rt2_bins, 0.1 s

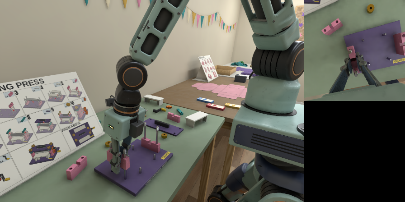R 355 335 857, 18 0 -98, 0 -100 0, 14. Base. Camera 43 638 1203, 53 -79 -33, -83 -56 3

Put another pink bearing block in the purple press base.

0 128 128 126 128 128 128 255 128 128 128
